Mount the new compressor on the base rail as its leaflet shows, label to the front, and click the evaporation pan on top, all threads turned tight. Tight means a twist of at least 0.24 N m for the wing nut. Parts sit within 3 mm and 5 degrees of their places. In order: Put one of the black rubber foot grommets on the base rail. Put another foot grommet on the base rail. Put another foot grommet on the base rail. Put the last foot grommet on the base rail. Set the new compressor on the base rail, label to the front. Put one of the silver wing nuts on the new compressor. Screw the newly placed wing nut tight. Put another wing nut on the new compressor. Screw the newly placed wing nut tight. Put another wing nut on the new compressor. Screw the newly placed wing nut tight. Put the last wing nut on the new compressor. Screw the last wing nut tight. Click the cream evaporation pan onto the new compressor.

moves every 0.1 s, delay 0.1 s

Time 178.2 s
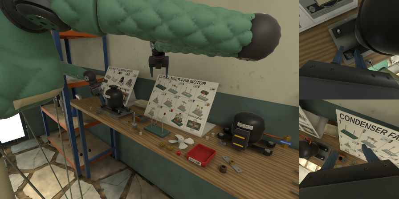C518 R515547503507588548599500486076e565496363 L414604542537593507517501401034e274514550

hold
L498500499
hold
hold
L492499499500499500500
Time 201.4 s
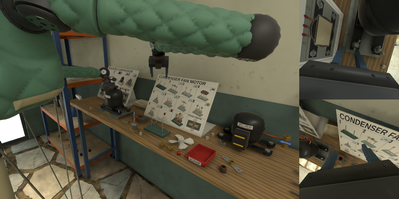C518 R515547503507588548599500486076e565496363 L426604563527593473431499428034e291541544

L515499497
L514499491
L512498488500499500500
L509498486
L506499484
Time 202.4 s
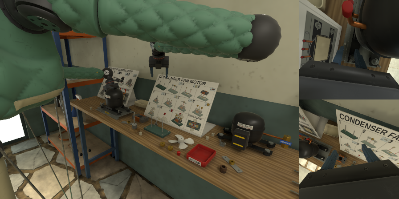C518 R515547503507588548599500486076e565496363 L432604554527593474431500427033e292542543

L485500507
L485500511
L487500513
L492499515
L498498516
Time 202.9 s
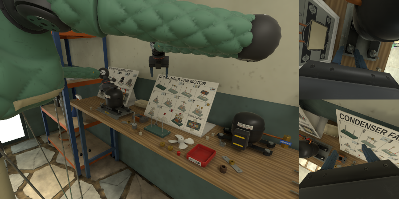C518 R515547503507588548599500486076e565496363 L425604559527593474432500427034e287541543

L506498514
L511499511
L515498504
L516498497
L514499492500499499500
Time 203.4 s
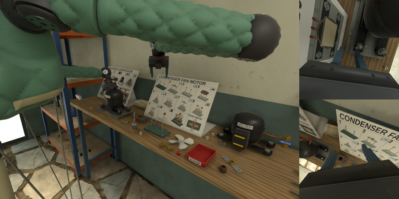C518 R515547503507588548599500486076e565496363 L430604564527593474432499427034e294541544

L511499488
L509498485
L507498483
L500499484
L493500485
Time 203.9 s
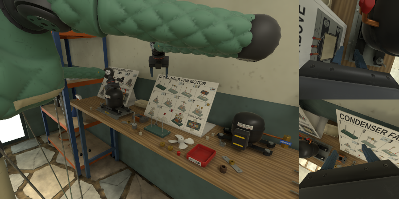C518 R515547503507588548599500486076e565496363 L435604557528593475432500426034e296543544

L486500489
L483500494
L483499500
L485499505
L490500506
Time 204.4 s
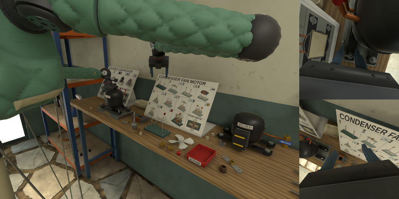C518 R515547503507588548599500486076e565496363 L429604554528592475432500426033e289542542

hold
hold
hold
L493498505
L489498510
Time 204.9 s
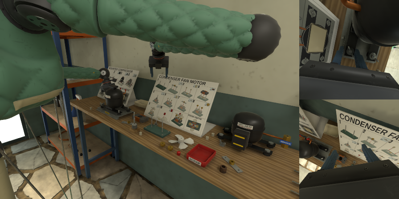C518 R515547503507588548599500486076e565496363 L427604556528592474433500426034e288541542

L490499511
L495499508
hold
L499498501
hold
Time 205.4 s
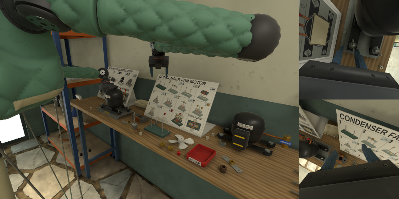C518 R515547503507588548599500486076e565496363 L424604560528593474432500426034e287540542

hold
L500498496
L502498492501499500500
L503499491500497500500
L502500492500494500500
L501500493500494500500
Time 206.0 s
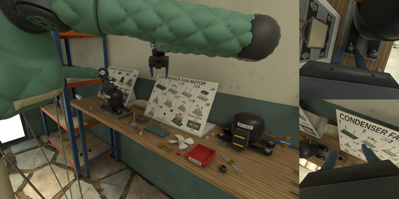C518 R515547503507588548599500486076e565496363 L425604557529593476436500423034e286541542

L501500494500495500500
hold
hold
L499499499
L499499499500500499466
hold
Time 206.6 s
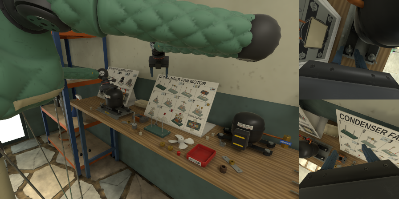C518 R515547503507588548599500486076e565496363 L426605555530593477440500420034e286542541

hold
hold
hold
hold
L499498500500503500500
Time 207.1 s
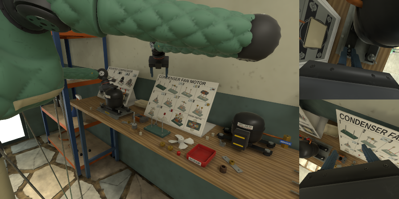C518 R515547503507588548599500486076e565496363 L426605555530593477440500420013e286542541

L499498500500509500500
L499499500500513500500
L499499500500515500500
L499499500501516500500
L499498500501515500500
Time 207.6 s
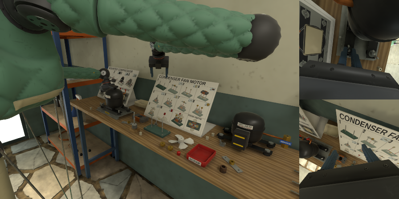C518 R515547503507588548599500486076e565496363 L426605555524593471423500436013e290541543

L499498500500515500500
L499498500500516500500
L499498500500516500500
L499498500500515500500
L499498500500516500500
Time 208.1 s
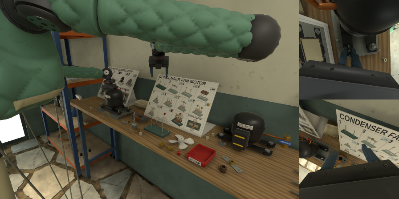C518 R515547503507588548599500486076e565496363 L426605555515593466409500459013e294539546

L499498500500517500500
L499498500500513500500
hold
hold
L499498501500503501522
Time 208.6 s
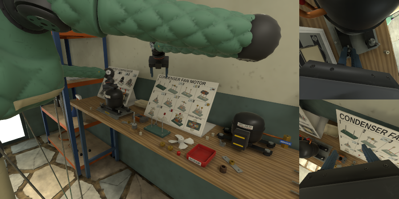C518 R515547503507588548599500486076e565496363 L426605555511593464403501474014e297539547

hold
hold
hold
R498499498500501500500 L498498499
R498503490499505501500 L497490499
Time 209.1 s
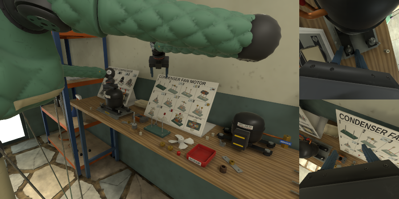C518 R515547503507588548599500485076e565496363 L426604555509593464403500476036e298538547

R499508480497510502495e500499494 L496480500
R500514468496515504500 L491474500500498500500
R500519459495520505490 L487472499499496500500
R501521454495523505500 L485478499499491500500
R502522452494526505496 L485482501499485499500
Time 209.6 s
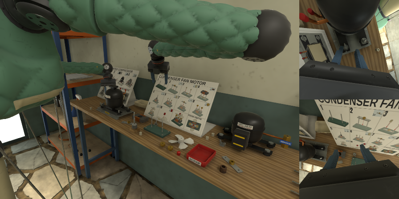C518 R515556485513592538589506456066e564495351 L421593555512593464405500469036e291533548

R505523451494527504500 L486486501498482499500
R507523452494526504496 L486487501498482499500
R510523453495527503500 L487488501499482499500
R512521455495527502495 L488488501499482499503
R516521457495528501500 L488488502498482499500
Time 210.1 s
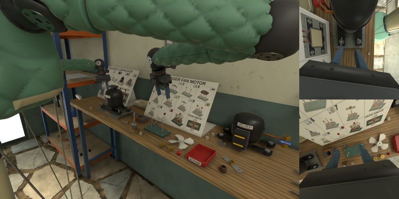C518 R520570459522596519555505416053e561492336 L414586556525591468421500438036e277530544

R519520461495527501496 L489489501498483499500
R523520464495527500500 L489489503499483499500
R527518467496528499496 L489489504500482499500
R531518470496528498500 L489489504499482498500
R535517473496528497495 L489489505499482498500
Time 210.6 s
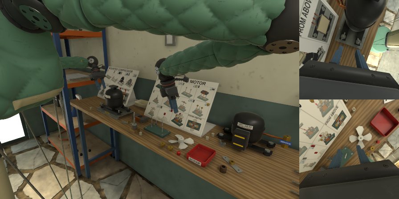C518 R535581439527596499505497400045e558489326 L409580558536590477446500416039e266527540

R537515478496527496500e501500502 L489489506499483499500
R540514481497527495500e502501505 L489489507500482499500e486492496
R545513484497527494500 L489489507500482498500
R545512485497526494500 L489488508500483498500
R548511487497526492500 L489488509499482498500
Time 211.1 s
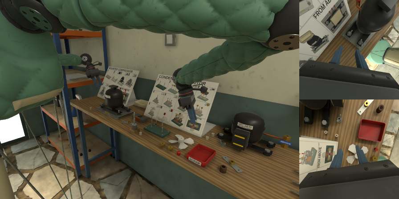C518 R558590429529593478454494411040e558488326 L403574562544589490477500403039e256523537

R548510490497525492497 L489488510499482498500
R546508491497524492497 L487487511500482499500
R542506492497521492500 L486487511501482499500
R531504494498516493500 L487488508500485499500
R520502496498511495500 L488489506500488499500
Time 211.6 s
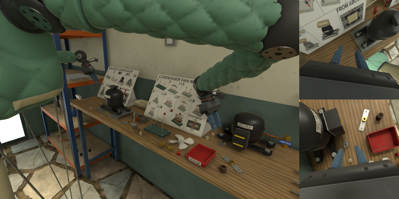C518 R582595424529588461421498438037e560493331 L397568567547588505510500401039e249518533

R509499498499505497500 L493493503500493499500
R502498500
L498499500
hold
hold
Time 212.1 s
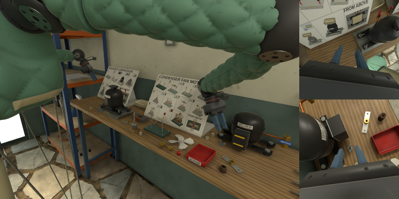C518 R585595424529587459419500442037e560494332 L396567568548588508516500401039e247517532

hold
hold
R499498500
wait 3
R500505498
R501513497
R502517496
R503516496
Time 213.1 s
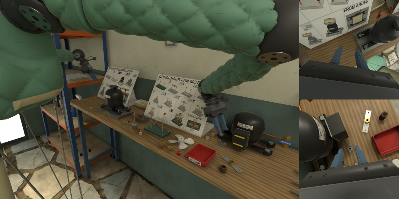C518 R585600424529587459419500442037e560495333 L396567568548588508516500401039e247517532

R502516496
R501516496e501508509
R501514497e502506511
R500513499e501508509
R499512499
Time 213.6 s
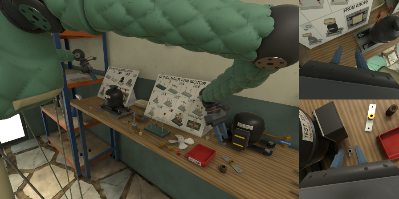C518 R587609422529586459419500442037e560498335 L396567568548588508516500401039e247517532

R499510499
R499505499
hold
hold
R499498500500500500463
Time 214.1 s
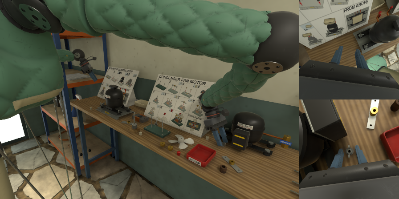C518 R587613422529587459419500442037e560500336 L396567568548588508516500401039e247517532

hold
hold
hold
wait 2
R499494499
R498486500
